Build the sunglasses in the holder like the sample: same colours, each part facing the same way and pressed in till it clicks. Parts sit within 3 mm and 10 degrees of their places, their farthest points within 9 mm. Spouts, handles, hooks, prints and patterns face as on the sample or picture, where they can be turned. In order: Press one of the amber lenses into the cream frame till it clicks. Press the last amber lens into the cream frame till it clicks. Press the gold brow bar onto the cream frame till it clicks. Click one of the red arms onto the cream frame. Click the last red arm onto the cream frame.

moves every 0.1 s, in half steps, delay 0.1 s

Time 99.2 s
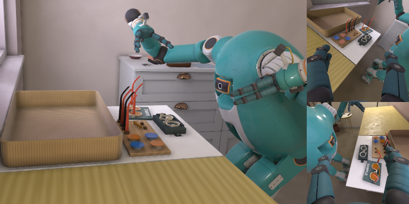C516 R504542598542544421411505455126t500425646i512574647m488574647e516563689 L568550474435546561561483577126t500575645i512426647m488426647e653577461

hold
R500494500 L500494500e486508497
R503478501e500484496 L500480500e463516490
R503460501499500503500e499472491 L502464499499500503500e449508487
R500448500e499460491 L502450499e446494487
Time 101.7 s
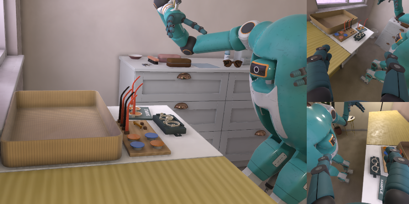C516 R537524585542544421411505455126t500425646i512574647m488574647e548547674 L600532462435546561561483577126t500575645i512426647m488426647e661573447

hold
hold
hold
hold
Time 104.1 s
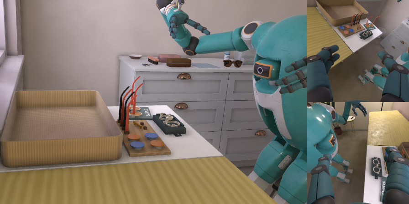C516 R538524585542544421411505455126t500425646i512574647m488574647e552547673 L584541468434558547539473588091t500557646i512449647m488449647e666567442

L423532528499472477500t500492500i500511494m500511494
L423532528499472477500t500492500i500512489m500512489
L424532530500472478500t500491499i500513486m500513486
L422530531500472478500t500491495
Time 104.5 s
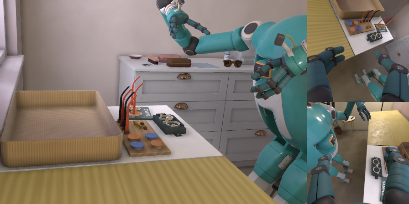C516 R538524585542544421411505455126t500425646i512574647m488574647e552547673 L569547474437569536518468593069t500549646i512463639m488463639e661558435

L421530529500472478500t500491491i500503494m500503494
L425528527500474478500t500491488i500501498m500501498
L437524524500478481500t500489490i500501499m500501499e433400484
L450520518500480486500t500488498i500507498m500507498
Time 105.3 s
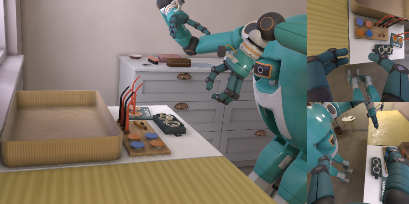C516 R538524585542544421411505455126t500425646i512574647m488574647e552546673 L544559483450585517478469592044t500532632i512471630m488471630e633525428

L435528525501478480500t500499498i500499500m500499500
L428530529500474478500t500499499i500499500m500499500
L424532530499472477500t500501499
L424532530499472477500
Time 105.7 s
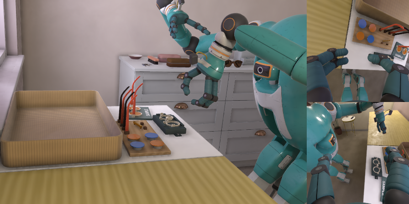C516 R538524585542544421411505455126t500425646i512574647m488574647e552546673 L529566489462592509457473586042t500530629i512471630m488471630e608535435

L426532529500474478500
L426534529500474478500
L426534529500472478500
L425534527500472478500
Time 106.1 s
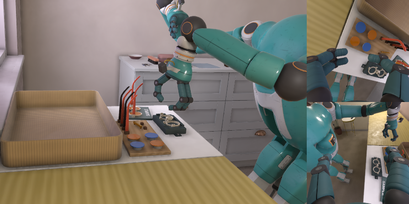C516 R538524585542544421411505455126t500425646i512574647m488574647e552546673 L513573495478598503436483575043t500531629i512471630m488471630e586538450

L426536526500474478500
L431538525500476478500
L443542522501480483500
L456548516500484488500
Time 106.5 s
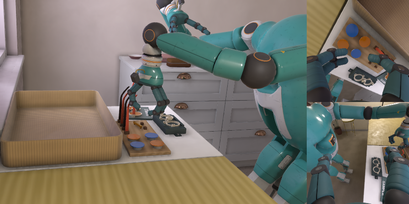C516 R538524585542544421411505455126t500425646i512574647m488574647e552546673 L497581501495600500421496561043t500531629i512471630m488471630e570537469

L469548508500490493500
L483542504500494496500
L492532503
L497524499
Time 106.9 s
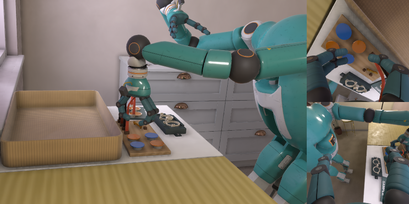C516 R538524585542544421411505455126t500425646i512574647m488574647e552546673 L492591503501600500417501556043t500531629i512471630m488471630e564537483

L499514498
hold
hold
L498512501
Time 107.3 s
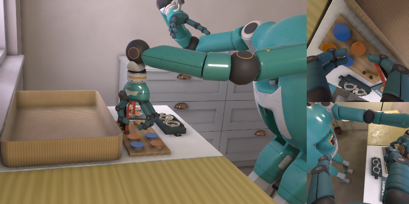C516 R538524585542544421411505455126t500425646i512574647m488574647e552546673 L492593503500600500417500556043t500531629i512471630m488471630e564538484

L497526499
L497536499
L498536501
L499530503
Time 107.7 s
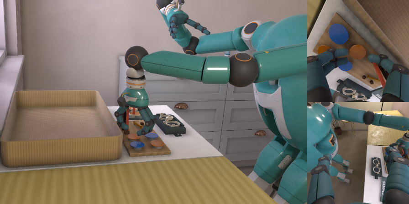C516 R538524585542544421411505455126t500425646i512574647m488574647e552546673 L491599503500600500417500556043t500531629i512471630m488471630e564540485

L498518501
L499508498
hold
hold
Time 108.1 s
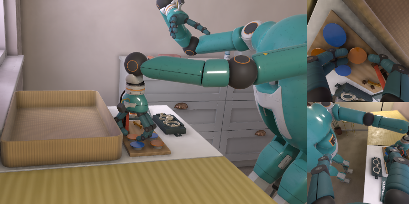C516 R538524585542544421411505455126t500425646i512574647m488574647e552546673 L491602503500600500417500556043t500531629i512471630m488471630e564542486

hold
Lt500494500i500505500m500505500
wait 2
Lt500502500i500505500m500499500
Lt500502500i500500501m500500501
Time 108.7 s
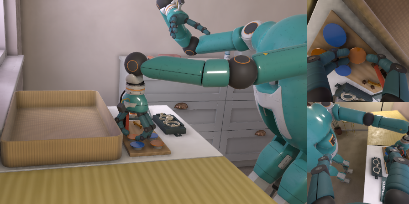C516 R538524585542544421411505455126t500425646i512574647m488574647e552546673 L491602503500600500417500556035t500526630i512475630m488474630e564541486

Lt500500499i500501500m500502500
Lt500497498m500503499
Lt500498499i500501499
L500498500t500497499i500503499m500503499
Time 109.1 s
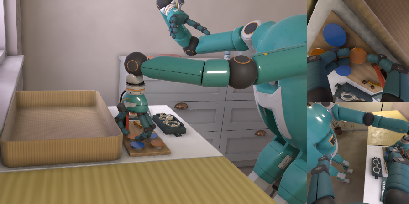C516 R538524585542544421411505455126t500425646i512574647m488574647e552546673 L491602503500600500417500556035t500527629i512476631m488475631e564542486

L500494500t500497500
L500484500
L502476499
L508474495500506500500t500496499m500503500
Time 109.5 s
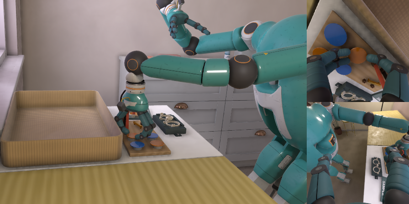C516 R538524585542544421411505455126t500425646i512574647m488574647e552546673 L491601503500600500417500556034t500527629i512476630m488475630e564541486

L517476489500516500500
L525480484500526500500i500503499
L531482482500532500500m500503499
L534486490502536499500
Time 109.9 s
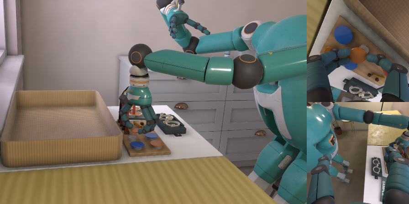C516 R538524585542544421411505455126t500425646i512574647m488574647e552546673 L494595501500600500424500565034t500527630i512476630m488475631e566540479

L531492504502538499500
L528496518500538500500e511512481
L526500526500538500500
L525500532500538500500
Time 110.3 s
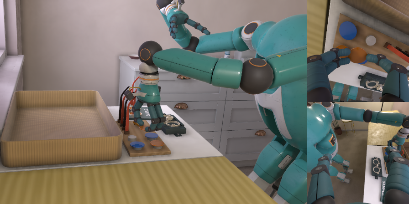C516 R538524585542544421411505455126t500425646i512574647m488574647e552547673 L501593501500600500445500584034t500527630i512476630m488475631e570542471

L525498532500536500500
L525500532502536499500
L525500532501538497500
L526500533499538498500
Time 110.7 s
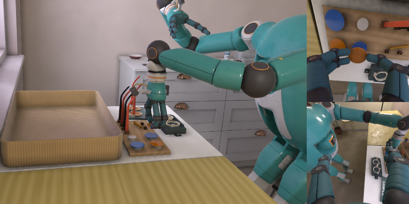C516 R538524585542544421411505455126t500425646i512574647m488574647e552547673 L507593508500600500471500596034t500527630i512476630m488475631e571543470

L524500534500538500500
L524500534502538499500
L525500532502538499500
L525500532500536500500
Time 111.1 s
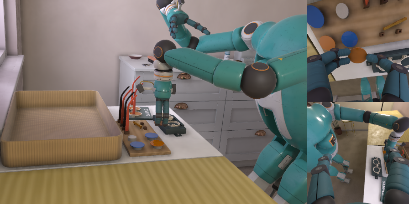C516 R538524585542544421411505455126t500425646i512574647m488574647e552547673 L513593516500600500504500600034t500527630i512476630m488475631e571543470

L526500533500536500500
L524500534502538499500
L523500533502538499500
L522500534500538500500
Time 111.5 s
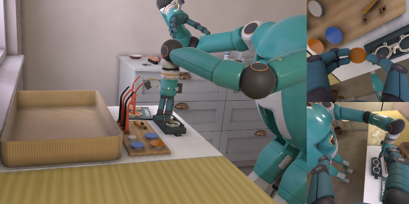C516 R538524585542544421411505455126t500425646i512574647m488574647e552547673 L518593523500600500529500596034t500527630i512476630m488475631e571544470

L515502535500536500500
L511506536500536500500
L507508536500538500500
L507508536500538500500
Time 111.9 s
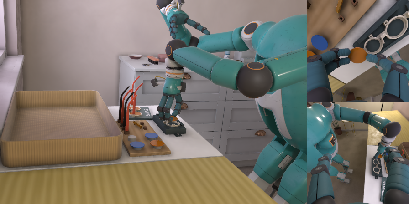C516 R538524585542544421411505455126t500425646i512574647m488574647e552547673 L522594530500600500554500584034t500527630i512476630m488475631e569544473

L507506536502534499500
L505504530502530499500e492508521
L501504521500522500500
L500504512500512500500
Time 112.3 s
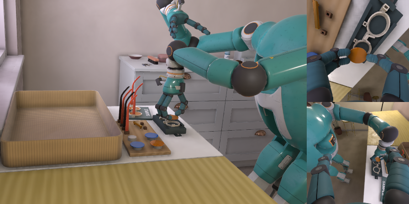C516 R538524585542544421411505455126t500425646i512574647m488574647e552547673 L524595538501600500575500567034t500527630i512476630m488475631e567544478

L500500504
hold
hold
hold
L503508501
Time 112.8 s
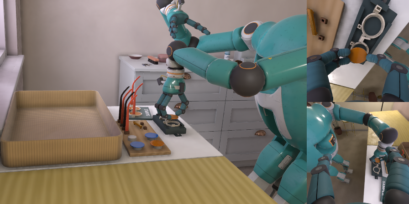C516 R538524585542544421411505455126t500425646i512574647m488574647e552547673 L524596539501600500578500562034t500527630i512476630m488475631e567545479

L505516504
L505522504
L505522504
L504518502
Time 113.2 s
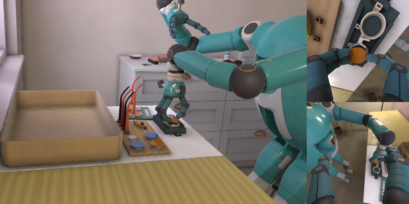C516 R538524585542544421411505455126t500425646i512574647m488574647e552547673 L525599540501600500578499563034t500527630i512476630m488475631e567546479

L503510501
L500504500
Lt500496498i500502500
hold
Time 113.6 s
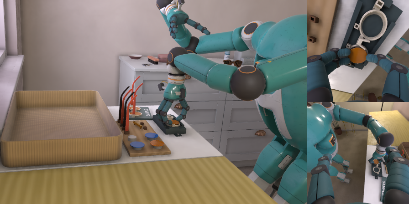C516 R538524585542544421411505455126t500425646i512574647m488574647e552547673 L525601540500600500578500563034t500527630i512476630m488475631e568548479

hold
Lt500498499i500501500m500502499
Lt500500501i500501500m500501500
Lt500502500i500498500m500498500
Lt500503500i500497500m500497500
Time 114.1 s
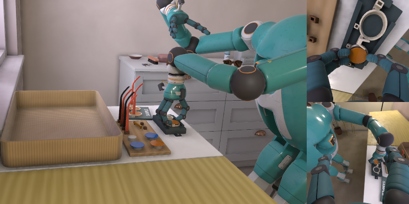C516 R538524585542544421411505455126t500425646i512574647m488574647e552547673 L525601540500600500578500563034t500527630i512476630m488475631e568548479

Lt500504499i500495500m500495500
Lt500504500i500493501m500495500
Li500493501
Lt500501500i500494501
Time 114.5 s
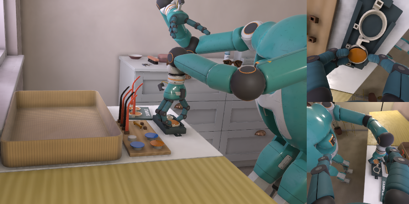C516 R538524585542544421411505455126t500425646i512574647m488574647e552547673 L525601540500600500578500563042t500531630i512473630m488471631e568548479

L500498500i500498501
L501492502
L506488506i500501500
L518490513
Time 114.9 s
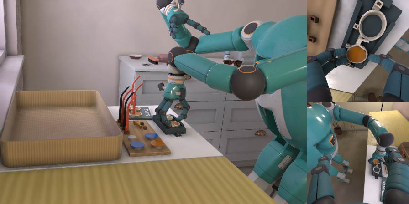C516 R538524585542544421411505455126t500425646i512574647m488574647e552547673 L525600540501600500578499563046t500532630i512468631m488470631e568547479

L524494518
L524496518
L518498513
hold
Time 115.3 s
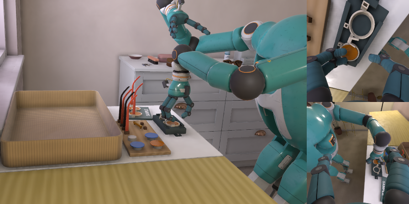C516 R538524585542544421411505455126t500425646i512574647m488574647e552547673 L530599544500600500578500563046t500532630i512469631m488469631e567547480

hold
hold
hold
L500510500500502500500
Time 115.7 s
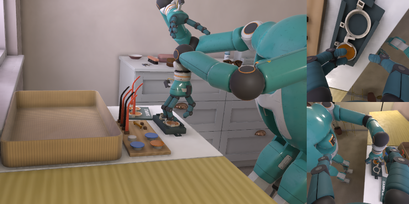C516 R538524585542544421411505455126t500425646i512574647m488574647e552547673 L531599544501600500578499563046t500532630i512469631m488469631e567548480

L498518501
L500522500
L500522500
L502526499500500500500
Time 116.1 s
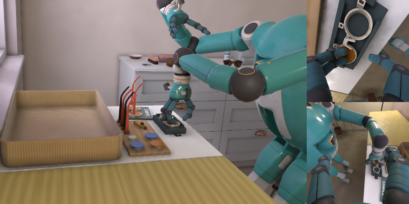C516 R538524585542544421411505455126t500425646i512574647m488574647e552547673 L530602544500600500578500562045t500532630i512470630m488470630e568549480

L503532501
L503532501i500498503m500497503
L504532500i500497505m500496505
L506532501i500496506m500495506
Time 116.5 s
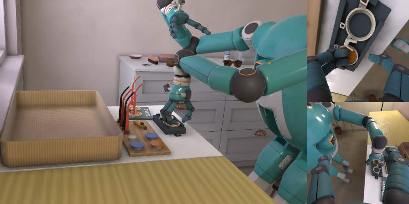C516 R538524585542544421411505455126t500425646i512574647m488574647e552547673 L530603544498600499578502562043t500532630i512472626m488473626e568549480

L506528501i500495507m500494507
L506510501i500494508m500493508
L504490500i500493508m500492508
L497474488501496494500i500494507m500493507
